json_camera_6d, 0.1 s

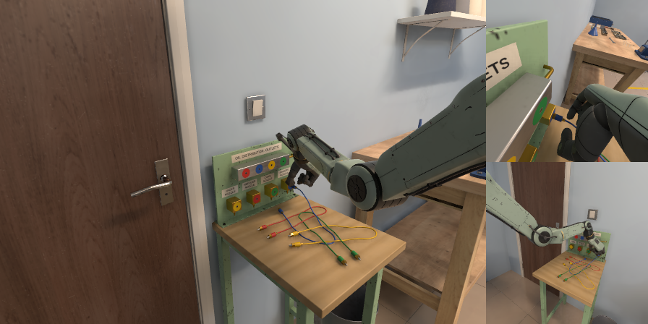R 203 91 1093, -31 80 51, 82 -4 57, 9, tips 20 36 128, 23 78 130, 8 52 81, -13 49 72. Base. Camera 546, -4 -94 -33
{"arm": {"position": [0.203, 0.091, 1.093], "rotation": [-0.474, -0.595, 0.649, 0.822, -0.036, 0.568], "gripper": 0.009, "thumb": [0.020, 0.036, 0.128], "index": [0.023, 0.078, 0.130], "middle": [0.008, 0.052, 0.081], "ring": [-0.013, 0.049, 0.072]}, "base": [0.000, 0.000, 0.000]}

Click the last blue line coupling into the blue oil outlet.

{"arm": {"position": [0.191, 0.104, 1.059], "rotation": [-0.503, -0.591, 0.631, 0.824, -0.108, 0.556], "gripper": 0.010, "thumb": [0.022, 0.036, 0.129], "index": [0.023, 0.077, 0.130], "middle": [0.008, 0.052, 0.088], "ring": [-0.013, 0.048, 0.078]}, "base": [0.000, 0.000, 0.000]}
